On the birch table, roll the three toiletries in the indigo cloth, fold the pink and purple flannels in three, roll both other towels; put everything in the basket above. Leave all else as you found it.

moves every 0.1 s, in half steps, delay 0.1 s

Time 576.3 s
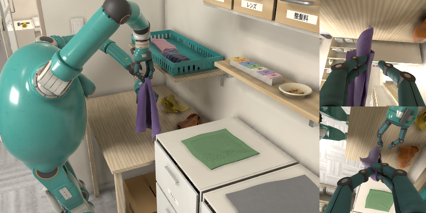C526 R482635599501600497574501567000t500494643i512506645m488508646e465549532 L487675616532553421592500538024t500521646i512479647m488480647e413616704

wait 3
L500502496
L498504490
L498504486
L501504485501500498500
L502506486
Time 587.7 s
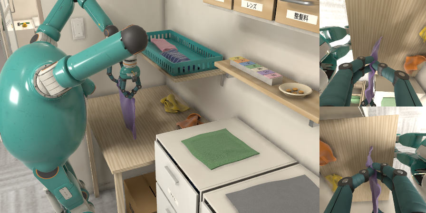C526 R466652596495599512408500461000t500495643i512506645m488507646e479570519 L447652642508598481592500539000t500507643i512495644m488493645e394552692

hold
hold
hold
hold
hold
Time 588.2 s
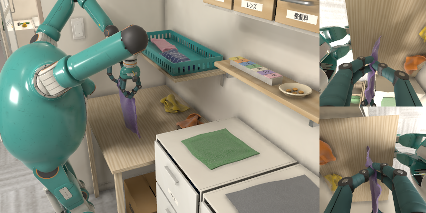C526 R466652596495599512408500462000t500495643i512506645m488507646e479570519 L447652642508598481592500539000t500507643i512495644m488493645e394553692

hold
hold
hold
hold
hold
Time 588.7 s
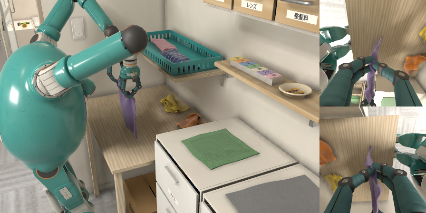C526 R466652596495599512408500462000t500495643i512506645m488507646e479570519 L447652642508598481592500539000t500507643i512495644m488493645e394553692

hold
hold
hold
hold
hold
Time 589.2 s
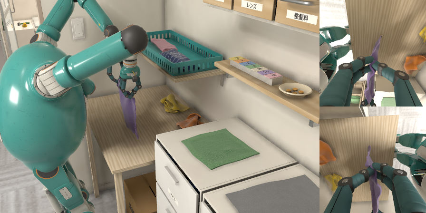C526 R466652596495599512408500462000t500495643i512506645m488507646e479570519 L447652642508598481592500539000t500507643i512495644m488493645e394553692

hold
hold
hold
hold
hold
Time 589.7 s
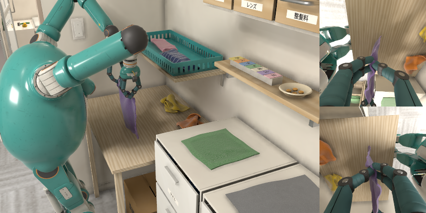C526 R466652596495599512408500462000t500495643i512506645m488507646e479570519 L447652642508598481592500539000t500507643i512495644m488493645e394553692

hold
hold
hold
hold
hold
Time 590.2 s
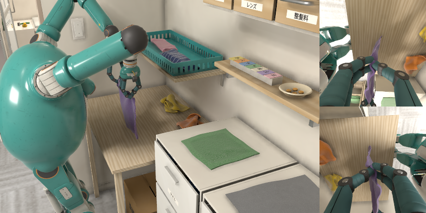C526 R466652596495599512408500462000t500495643i512506645m488507646e479570519 L447652642508598481592500539000t500507643i512495644m488493645e394553692

hold
R490506493 L489506499
R482512487502500501500 L478512496500502500500e495508511
R480518486 L473516496e496518518
R482522487 L477522498e499522521
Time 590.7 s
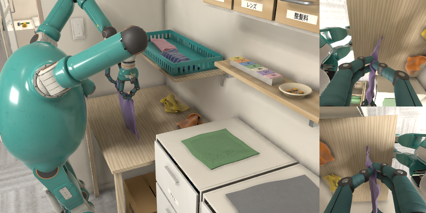C526 R463654594494599513408500462000t500495643i512506645m488507646e480571517 L443654641508598481593500538000t500507643i512495644m488493645e394554694

R494522493 L493524501e508524517
R506528501 L506526505e518524509
R519528507 L518524509
R524526509 L524528509
R533524514 L533526514
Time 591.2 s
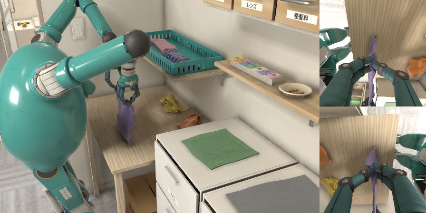C526 R465662594494599513408500462000t500495643i512506645m488507646e482575519 L445661643508598481593500538000t500507643i512495644m488493645e398560696

R541522517 L541522517
R544520519 L544520519
R546520520 L547520518
R543520516502502496500e506512516 L545520517501500498500
R540522514 L539522516502500496500
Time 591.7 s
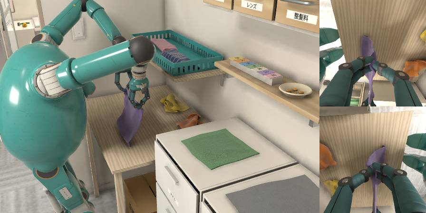C526 R477667599495599513407500462000t500495643i512506645m488507646e484580523 L458667647508598481593500538000t500507643i512495644m488493645e405567696

R535522514503500495500 L533522515503500495500
R533524514 L532524513503500495500
R533524514503500495500 L533526514501500494500
R532528513503500495500 L533528514501500494500
R532532513501500494500 L533530514503500495500
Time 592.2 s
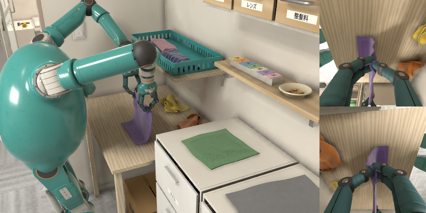C526 R486673603498599515407504462000t500495643i512506645m488507646e486584526 L466674651512598482593496537000t500507643i512495644m488493645e410571696

R533534514502500492500 L533534514503500493500
R536538513503500493500e505518518 L533538514503500493500
R534540512503500493500 L531540515503498493500
R532540513503500493500 L531542515503498493500
R530542512503500493500 L532542513503500493500
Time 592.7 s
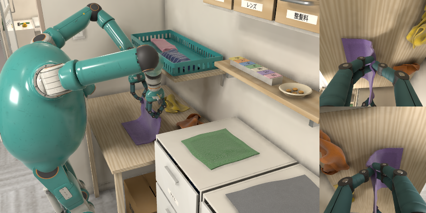C526 R495684607505598517408511463000t500495643i512506645m488507646e488590530 L475684655518597485592489538000t500507643i512495644m488493645e416577694

R528544511504500491500 L528542511502500492500
R526542510502500490500 L526542510502500490500
R524542509502500490500 L523542511504500491500
R523542508504500491500 L523542511504500491500e517534497
R524540509504500491500 L523540511504500491500e511542505
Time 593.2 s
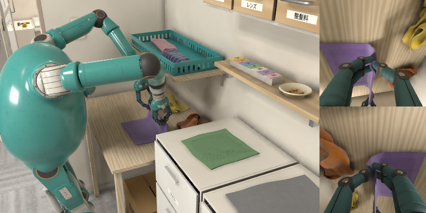C526 R503697610513597521409520463000t500495643i512506645m488507646e489600535 L484697658526596488591480537000t500507643i512495644m488493645e423588692

R524536509504500491500 L524536509504500491500e508542506
R526530510504500491500 L526530510504500491500
R526530510504500491500 L525530512504500491500
R526526510502500490500e499516517 L528524511502500490500
R528520511502500490500e499512517 L528522511502500492500
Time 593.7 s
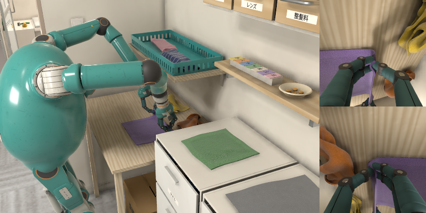C526 R510705613520595524411528464000t500495643i512506645m488508646e490605538 L490705661533594491589472536000t500507643i512495644m488493645e425595691

R528516511503500493500e498514513 L527516513504500491500e504526500
R524512509503500493500 L523512511504500491500e499528506
R515504505 L516504508e497518505
Ri500491496
hold
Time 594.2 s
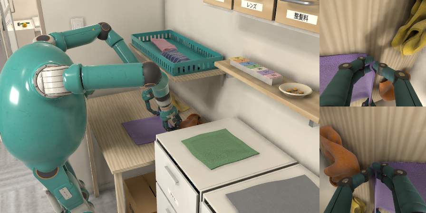C526 R516708615526593526413534465000t500495643i512506645m488508646e489608541 L496708663539592493587466535000t500507643i512495644m488493645e426602691

R500500500 L500500500
hold
R497496501501500498500 L496496498
R492490498 L493490497501498498500
R486484496501500498500 L487484494
R482480496 L483480490
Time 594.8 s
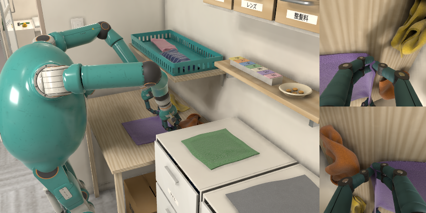C526 R514706615527593526413535465000t500495643i512506645m488508646e489607540 L495706663540592494587465536000t500507643i512495644m488493645e425600692

R478480496501500498500 L481480489501500498500
R477482493 L477484489
R471486491501498498500 L471488486501500498500
R467490486502498496500 L467490486502500496500
R461494484502500496500 L461494484502500496500
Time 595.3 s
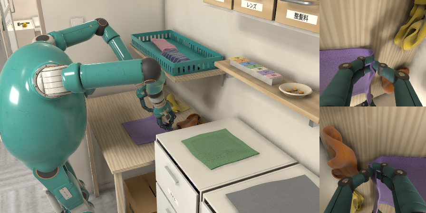C526 R507702613529592527414538464000t500495643i512506645m488508646e490603536 L488702659542591495586463535000t500507643i512495644m488493645e421597696

R457498484502500496500 L459496483502500496500
R459504483501500494500 L459504483503500495500e482512518
R459512483501500494500 L461510484503500495500e486520516
R463518485503500495500 L463516485503500495500e486528516
R467520486503500495500 L465520486503500495500e489532515
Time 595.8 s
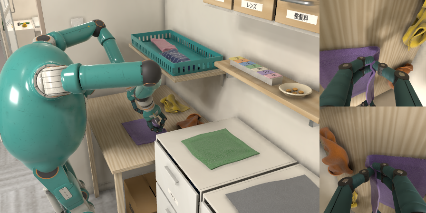C526 R496704608533590529416542465000t500495643i512506645m488508646e490606533 L477703655546589497584458535000t500507643i512495644m488493645e416602701

R472518489 L470520488500500496500e490530511
R474520490501500498500 L476520491499500497500e494526508
R477520492 L480520491501500498500
R481520493501500498500 L482520491
R485514495 L484514492501500498500
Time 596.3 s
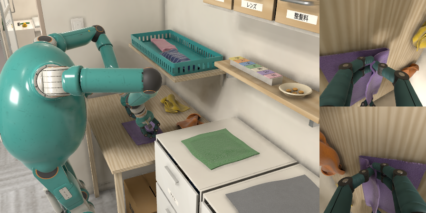C526 R489708605535589530417545466000t500495643i512506645m488508646e490611532 L470708652548588498583455534000t500507643i512495644m488493645e415608703

R486510496501500498500 L486510496m500508497
R489504495t500506497i500494498m500492497 L488504497t500493497i500504498m500505498
R493500497t500497500i500502500m500500499 L493498497t500502501i500496501m500498501
R495496497t500490502i500507501m500506500 L495496497t500507502i500492502m500493502
R495496497t500491502i500507501m500505500 L495496497t500510502i500490502m500491502
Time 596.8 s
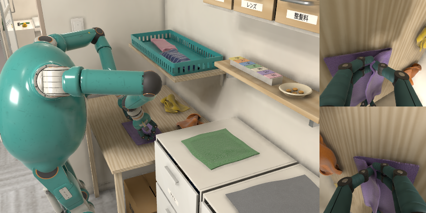C526 R486710604536588530418546466000t500492644i512509646m488509646e490614531 L467710651549587498582455534000t500509644i512492645m488492645e414611704

R495494497t500487502i500510501m500510501 L495494497t500511502i500489502m500489501
R493492497t500494501i500506501m500506501 L493492497t500506501i500494501m500494501
R489490495499500502500t500493500i500507500m500507500 L489492495499500502500t500506500i500494500m500494500
R486492493498500504500t500497500i500504500m500504500 L487492494498500504500t500504500
R486490496498500504500t500494500i500506500m500506500 L486490496498500504500t500506500i500495500m500495500e501484498
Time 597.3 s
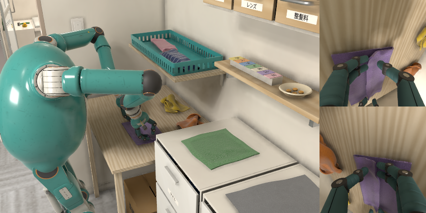C526 R484708603535589530417545466021t500480645i512519646m488519646e490612531 L465708650548588497583456535022t500520645i512481647m488481647e413610705

R488488497497500505500t500496500i500504500m500504500 L488488497497500505500t500504500
R498482499495500511500t500495500i500505500m500505500 L496480498497500512500t500504500i500496500m500496500
R508476502492500516500 L505476503494500517500t500503500i500496500m500496500
R514472504493500519500t500497500i500504500m500504500 L513474506493500519500t500503500i500496500m500496500
R516480508492500521500i500502500 L517480506493500519500
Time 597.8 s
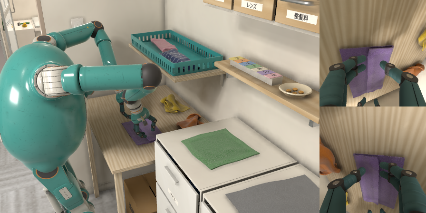C526 R484702603525593525413533464033t500474646i512525647m488524647e490604531 L464702650537593494587467536033t500526645i512475647m488475647e414599703

R522492515486502520500 L527492504498500523500e536452457
R527504522482502518500 L535504501502498528500e553462439
R530512530482502518500 L543512498506498529500e556486438
R528518533482502518500 L544518496506498529500e550514446
R523514531481500517500 L537514496506496529500
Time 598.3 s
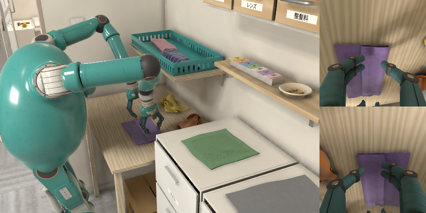C526 R491704609508599510408511462036t500473646i512526647m488526647e489602542 L474704650513599496592489537036t500527645i512474647m488474647e427594689

R516508523482500518500 L528508493505498527500
R506506512490500513500 L512506494501500516500
R501502503496500503500
L498500499
hold
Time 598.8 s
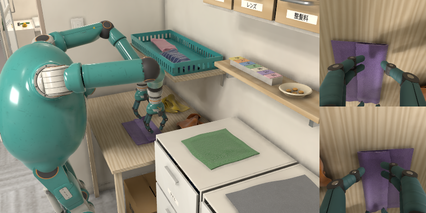C526 R492705612499600502408500462036t500473646i512526647m488526647e488606548 L477705649501600498592500538036t500527645i512474647m488474647e431598684

R501502498
hold
hold
R501502498
hold
hold
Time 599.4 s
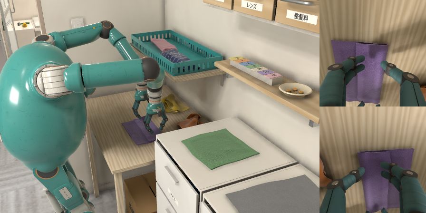C526 R493705612500600502408500462036t500473646i512526647m488526647e488606548 L477705649501600498592500538036t500527645i512474647m488474647e431598684

hold
R511504505498500504500e498504510 L509506504500500504500
R520510509497500505500 L521512508499500506500
R524518514497500507500 L526520510497500507500
R524522514497502507500 L526522510497500507500
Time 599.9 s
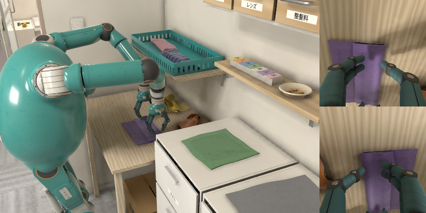C526 R495707613497600500408497462036t500473646i512526647m488526647e488608549 L480707650498600498592503538036t500527645i512474647m488474647e432601684

R516522508497500505500 L517522506497500505500
R507518503497500505500 L507520503497500505500
R502516501499500506500 L502516501497500505500
R502512501499500506500t500502500i500498500m500497500 L502512501497500505500i500501500m500501500
Rt500504499i500497499m500497499 L502506501498500504500t500496499i500504499m500504499
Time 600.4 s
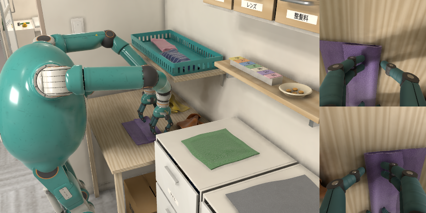C526 R498712615490599498408490462035t500473646i512526647m488526647e486617553 L483712652491599495592510538036t500527645i512474647m488474647e433611681

R500502500499500502500t500503500i500497500m500497500 Lt500497500i500504500m500504500
R500502500t500503500 Li500502499m500503499
R500502500499500502500t500507498i500494499m500495499 L500502500499500502500t500493499i500506499m500506499
Rt500504500i500495500m500496500 Lt500498500i500502500m500502500
Rt500504500m500496500 L500500500499500502500t500495498i500505499m500505499
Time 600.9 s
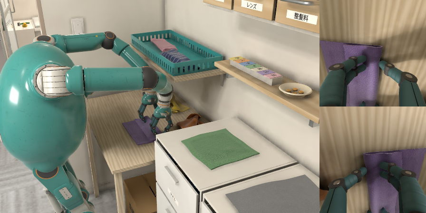C526 R498713615488599497408488462025t500479645i512522646m488522646e486617554 L483713652489599494592512538027t500522645i512478646m488478646e434612681

R500500500499500502500t500502501i500496500m500497500 L500500500t500490497i500509498m500509498
Rt500503500i500496500m500496500 Lt500486495i500512497m500512497
R498502499499500502500t500504500i500495500m500496500 L500502500499500502500t500488496
Rt500504500m500496500 Lt500490497i500509498m500509498
Rt500504500i500495500m500496500 L500500500501500503500t500491497i500508498m500509498
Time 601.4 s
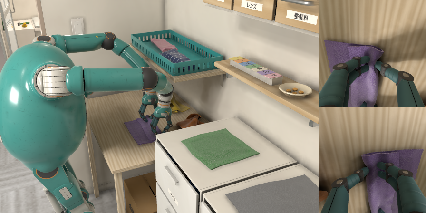C526 R498713614486599497408486462017t500483645i512517647m488518646e486618554 L483713652488599493592514538010t500513642i512486644m488486645e434612681

R502502501499500502500t500504500i500495500m500495500 L500500500t500491497i500508498
Rt500504500i500494500 L500502500t500490496i500508497m500509497
Rt500505500i500494499m500495500 L500502500499500502500i500509497
R498504499499500502500t500505500i500493499m500494500 Lm500509497
Rt500506500i500492499 Lt500490496
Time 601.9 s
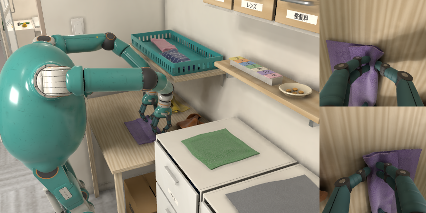C526 R498713615485599496409485462010t500487646i512514648m488515648e486618555 L483713651486599493591516538008t500512643i512487644m488487645e434613680

Rt500501499m500493499
Ri500497499m500492499 Lt500489496
Rm500491499
Rt500506498i500493497m500494497
Rt500513495i500489496m500491495 Lm500509497
Rt500519492i500485494m500487493
R503504499t500518492i500484494m500486494 Li500509497
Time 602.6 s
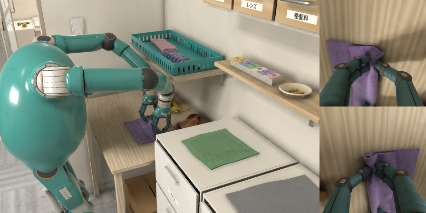C526 R498713615484599496409484462005t500489645i512511647m488512647e486619555 L483713651486599493591516538008t500512643i512487645m488487645e434613680

Rm500486494
Lt500489495
hold
R501502498499500497500 L499500502m500510497
R500498496500500496500 L497496501502498496500
R498492495503500495500 L496490500
R498486495503500495500 L496486500501500494500
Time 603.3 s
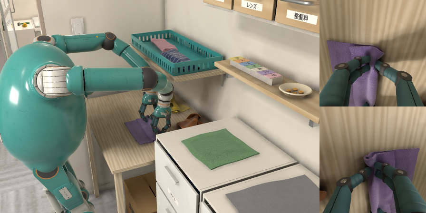C526 R498712614486599496409485462003t500490645i512510647m488512647e486618554 L482712652487599494591514538007t500512643i512488645m488488646e434612681

R495484496504500491500 L494484499502500490500t500488495i500509497
R491482496505500489500e506464483 L490482498503500488500
R486480493507500490500e507460481 L487480494503500488500
R484476492507502490500 L483476494502500487500i500510497m500510496
R482470491508502493500i500487494 L479470492499500488500
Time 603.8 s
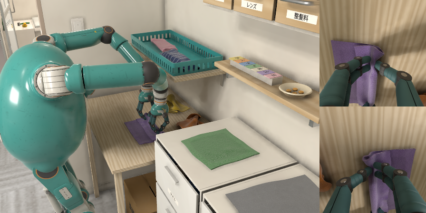C526 R495707613495600502408496462003t500490645i512509647m488511647e488608549 L480707650497600496592504538007t500512644i512488645m488488646e431602685

R478466490509500495500 L479466492498500490500
R477468489509500495500 L477468492497500492500
R477470489509500495500 L476470491497500492500e481460511
R475474488509500495500 L474474490495500491500e482460509
R477480489509498495500 L476478491496500489500e482466509
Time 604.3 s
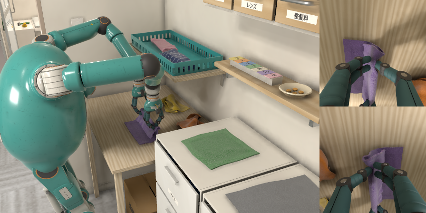C526 R489698611501599510407505462003t500490645i512509647m488511647e489598541 L474698648507600494592496538007t500512644i512489645m488488646e426590689

R478490490509498495500 L478488494498500490500
R486490493509500495500 L485492495498500490500t500487494
R491500496505500498500 L491500496497500492500
R496506498503500499500 L494506499
R496512498503500499500 L496512500499500497500
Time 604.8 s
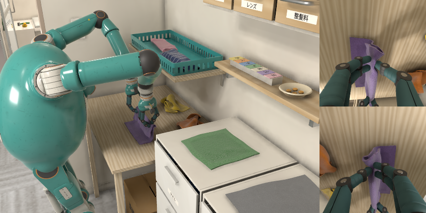C526 R485696609504598517408511462003t500490645i512509647m488511647e489596537 L469696646516598491592489538007t500512644i512489645m488488646e423586691

R496514498505500498500 L496514500499500497500
R492512494507500494500 L490512498499502493500
R483510490508500493500e500498491 L483508494499502488500e489512519
R475510488510498494500 L476508491497500488500e481522531
R472508489511498492500 L471510491497500488500e481526531
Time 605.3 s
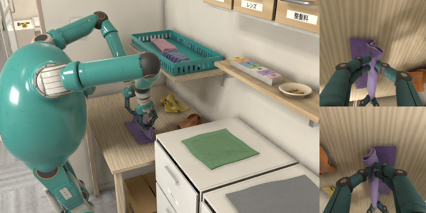C526 R482699607509597523409517463003t500490645i512509647m488510647e489597534 L466699645522597490591483537007t500512644i512489645m488488646e421590694

R475510488508500493500 L473510492499502488500e484524524
R478512490508498493500 L477510492501502489500e486524520
R480514491508498493500 L479512492501500489500e487530518
R478514490507500494500 L479514492499500488500e486532520
R480514491507500494500 L481514493498502490500
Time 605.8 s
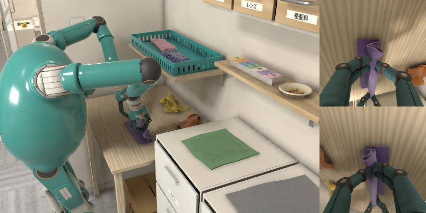C526 R476702605515594531411526463003t500490645i512509647m488510647e490603530 L460702643532594489589474537007t500512644i512489645m488488646e417597700

R484514492507498494500 L481516493499502493500
R486516493507498494500 L483516494499500493500
R486518493506498496500 L486516496499500493500
R486520493504498495500 L486518496499502493500
R489518495502500496500 L488518497501500494500
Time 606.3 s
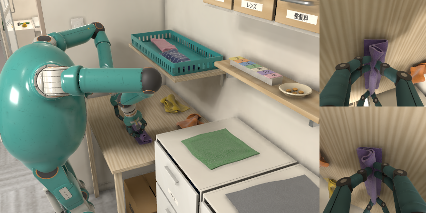C526 R471706603519591537413533464003t500490645i512509647m488510647e490611526 L455706641539591487587468536007t500512644i512489645m488488646e414606704

L494512499
R498502499 L498504499500500500500
L500500500
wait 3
R500500500
R499498502
hold
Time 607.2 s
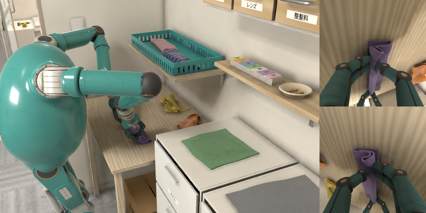C526 R470708602520591537413534464003t500490645i512509647m488510647e490613527 L454708640540591487587466536007t500512644i512489645m488488646e414609704

R500500500
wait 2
R499504497501500498500 L498504499501500498500
R497510496503500495500 L496508500500500496500
R494510495t500514493i500489495m500489495 L494508499
R495504497t500508497i500494498m500494498 L494502499
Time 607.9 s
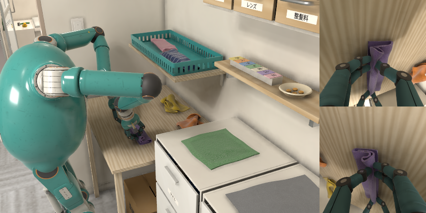C526 R469709602522590538414536464003t500490645i512509647m488510647e490616526 L454709640542590487586465536007t500512644i512489645m488488646e413611705

R495500496t500498500i500503500m500502500 L495498497t500489495i500508497m500509496
R495498496499500502500t500498500i500502500m500501500 L495498497499500502500t500495498i500503499m500504498
R495498497t500492499i500508499m500507499 L493498497t500503501i500496501m500497501
R494496499501500503500t500494500i500505499m500503500 L492496498t500504501
R490494498500500504500t500491500i500509500m500508500 L490494498499500502500t500508501i500491501m500492501e504488497
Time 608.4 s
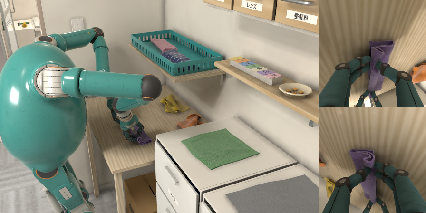C526 R468709601521590538413535465011t500485645i512513647m488513646e490615526 L452709639541590487587465536012t500515645i512486646m488486646e413611705

R486492493497500505500t500498500i500502500m500502500 L487492494497500505500t500505501i500495501m500496500e504482495
R486490493497500505500t500494500i500507500m500508500 L486490491497502507500t500509500i500492500m500492500
R486488496497500505500t500499500i500501500m500502500 L487488494498502508500t500502500i500499500m500499500
R494482499494500508500t500493500i500508500m500508500 L495482497499500511500t500506500i500494500m500493500
R504472502487502514500t500498500i500502500m500502500 L504472502500498518500t500501500i500499500m500499500
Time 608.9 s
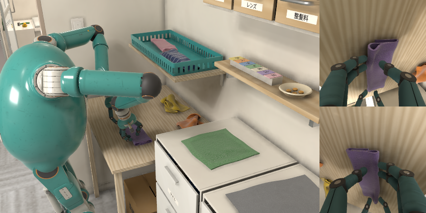C526 R464706600516592536412530464025t500478645i512520646m488520646e490611526 L449706638536592485589471536027t500523646i512479647m488479647e414605704

R513470506482502516500t500492500i500508500m500508500 L514470504502498523500t500507500i500492500m500492500
R517472510482502516500t500498500i500502500m500502500 L520474505502498523500t500502500i500498500m500498500
R523484511482502514500t500494500i500507500m500507500 L525484508505498522500t500506500i500493500m500494500e532444455
R531498515480502510500t500499500i500501500m500501500 L531498510508498521500t500501500i500499500m500499500e537460449
R536510517480502508500t500495500i500505500m500506500 L538510514508498521500t500505500i500495500m500495500e537482454
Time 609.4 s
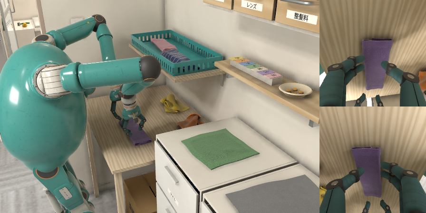C526 R469700602505598520408512462039t500471645i512527647m488527647e489598536 L453700640517598489592488537039t500529646i512473647m488473647e422589693

R542516520480500508500t500499500i500501500m500501500 L541518515508498521500t500500499i500499500m500499500e534502461
R539516516480500508500t500496500i500505500m500505500 L539516512508498520500t500504500i500495500m500495500
R529510514481502507500t500497500 L529510509508500520500
R514508507486502507500e496508531 L515508505504500515500
R505504503e499502517 L506504501502500505500
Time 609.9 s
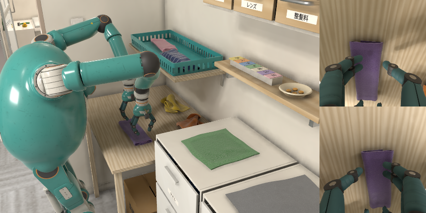C526 R478704606497600502407498462048t500467645i512532647m488532647e488600546 L462704644499600497593503538048t500533646i512468647m488468647e429593686

R502500501498500499500e500500504
Re499500502
hold
hold
R500504500 L500504500499500502500
